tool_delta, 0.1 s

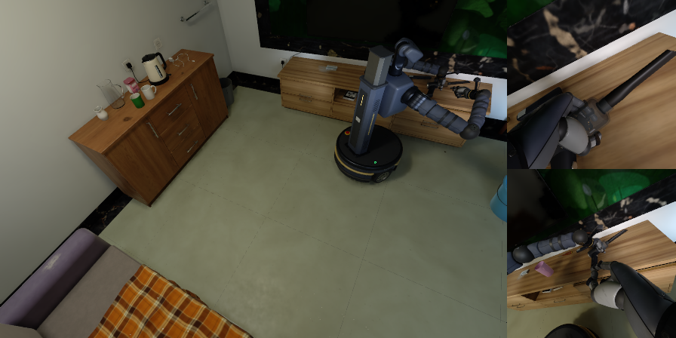R 1216 1263 1552, -70 49 51, 66 17 74, 0, tips 32 78 95, 29 110 121, 5 40 64, -10 37 59, -22 37 55. L 1382 1469 1883, 16 97 -19, -45 -10 -89, 14, tips 16 -28 123, 22 -62 124, 5 -53 124, -13 -58 121, -27 -71 108. Base. Camera 1961, -11 77 63, 99 15 0

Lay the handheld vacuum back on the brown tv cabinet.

R500500500t501500500i500499500m500500500r500500500l500500500 L504497516502499502486t500479494i499510497m500504499r501505499l500502500
